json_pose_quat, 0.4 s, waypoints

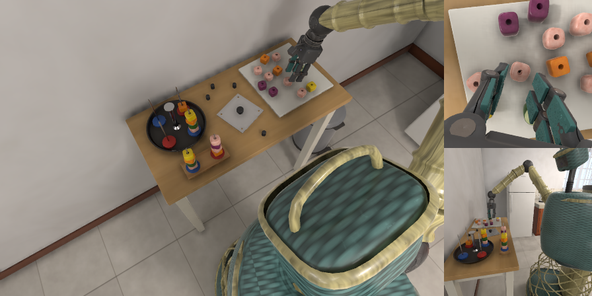R 719 -220 72, 0 22 -98, 100 -4 -1, 40. Base. Camera 50 148 905, 44 -3 -90, -19 -98 -6
{"arm": {"position": [0.719, -0.220, 0.072], "rotation": [0.079, -0.719, -0.687, -0.076], "gripper": 0.040}, "base": [0.000, 0.000, 0.000]}

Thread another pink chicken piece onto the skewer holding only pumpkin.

{"arm": {"position": [0.719, -0.219, 0.038], "rotation": [0.078, -0.726, -0.679, -0.076]}}
